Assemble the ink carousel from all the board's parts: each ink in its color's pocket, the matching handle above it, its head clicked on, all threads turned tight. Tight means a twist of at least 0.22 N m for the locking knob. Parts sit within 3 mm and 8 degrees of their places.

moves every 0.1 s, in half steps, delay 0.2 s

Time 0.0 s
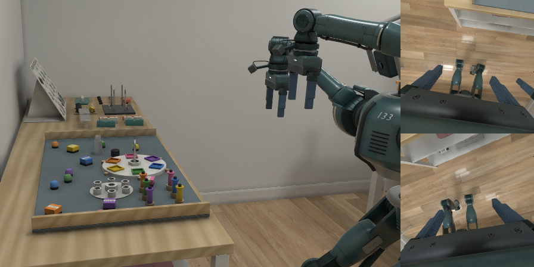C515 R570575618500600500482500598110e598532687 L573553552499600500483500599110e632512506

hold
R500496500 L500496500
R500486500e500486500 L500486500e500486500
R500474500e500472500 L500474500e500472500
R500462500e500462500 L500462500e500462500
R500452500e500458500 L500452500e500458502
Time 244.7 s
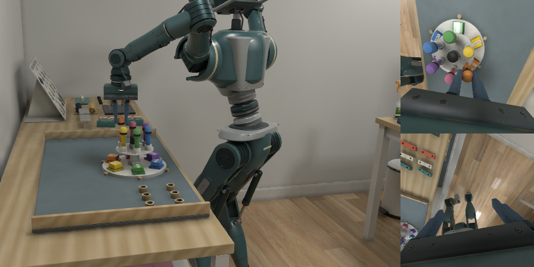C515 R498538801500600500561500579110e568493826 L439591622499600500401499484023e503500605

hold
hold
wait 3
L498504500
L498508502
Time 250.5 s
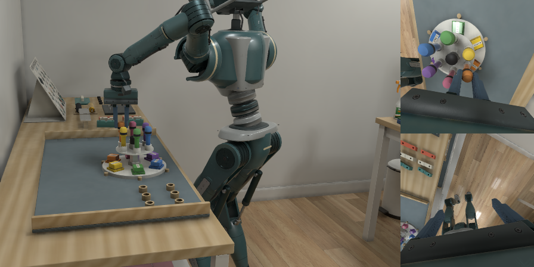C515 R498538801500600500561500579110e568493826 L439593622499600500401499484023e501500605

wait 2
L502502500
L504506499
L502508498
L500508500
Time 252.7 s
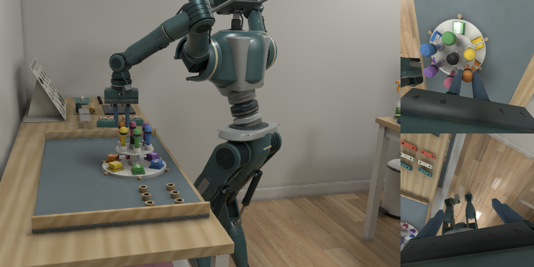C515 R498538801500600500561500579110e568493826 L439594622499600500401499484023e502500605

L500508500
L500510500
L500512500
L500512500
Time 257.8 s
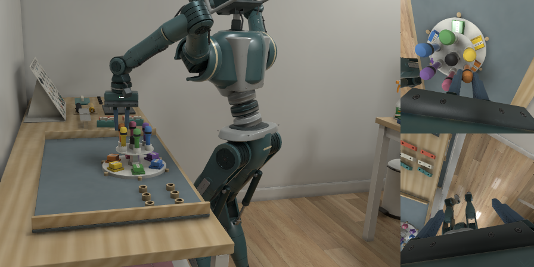C515 R498538801500600500561500579110e568494826 L439596622499600500401499484025e501501605

hold
L500498500
L500486500
L500470500500502500503
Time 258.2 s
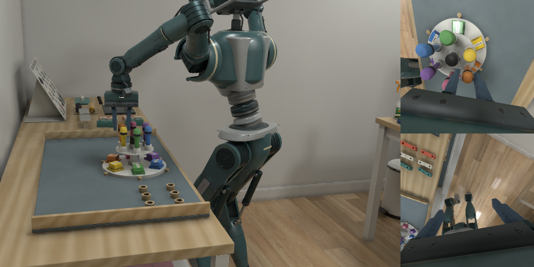C515 R498538801500600500561500579110e568494826 L439596622499600500401499484033e501501605

L498450502
L491436503500506500515
L467432502500512500500
L437436503500518500510
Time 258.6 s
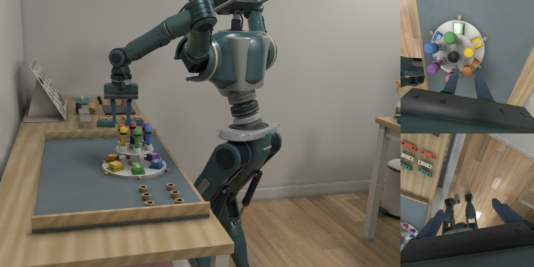C515 R498538801500600500561500579110e568494826 L439586622499600499401499487045e505498606

L414454505500518500500
L406474506500516500504
L416488506500512500500
L435496503500506500500
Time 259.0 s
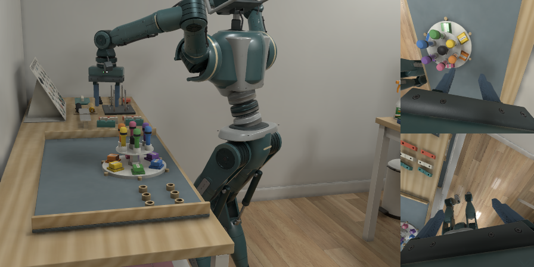C515 R498538801500600500561500579110e568494826 L424575623499600499400499498059e497499606

L455498502500504502500
L471500501
L484500501500502500500
L490500500
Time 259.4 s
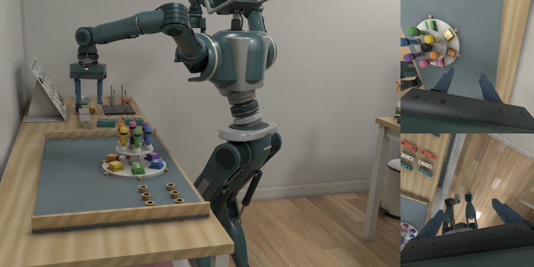C515 R498538801500600500561500579110e568494826 L411574624499600500400499503059e482503606

hold
hold
hold
hold
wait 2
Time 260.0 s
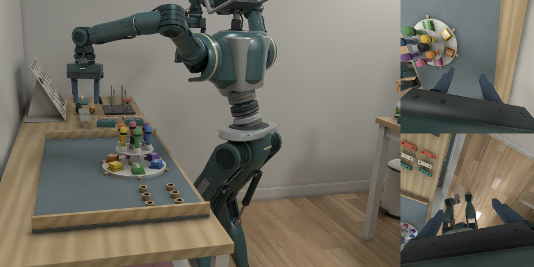C515 R498538801500600500561500579110e568494826 L410574624499600500400499504059e481504606

L500500502
hold
hold
hold
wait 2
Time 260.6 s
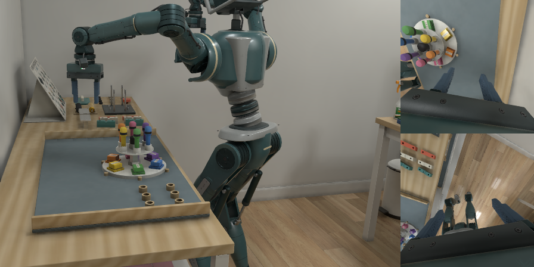C515 R498538801500600500561500579110e568494826 L409574624499600500400499504059e481504606

hold
hold
hold
hold
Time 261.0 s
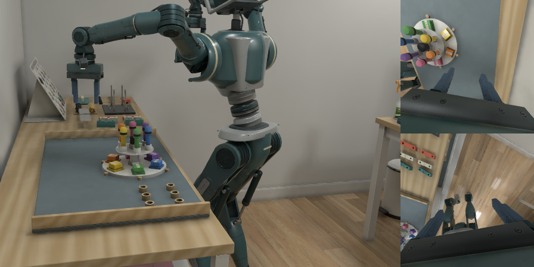C515 R498538801500600500561500579110e568494826 L409574624499600500400499504059e481504606

hold
hold
hold
hold
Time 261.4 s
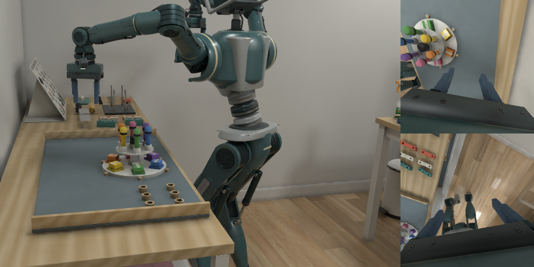C515 R498538801500600500561500579110e568494826 L409574624499600500400499504059e481504606

done
